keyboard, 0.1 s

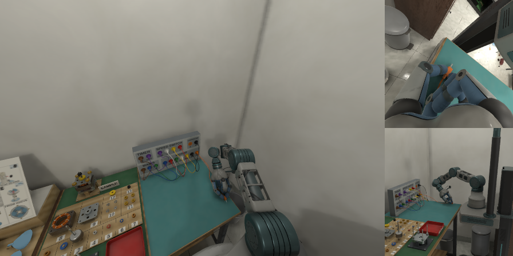R 187 739 454, 18 71 -68, -97 0 -25, 7, tips 0 -17 157, -23 0 94, 0 9 157, 17 0 122. Base. Camera 762, 0 51 86, 100 0 0

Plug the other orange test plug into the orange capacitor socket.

> a1 r8 w2 i1 e2 x7
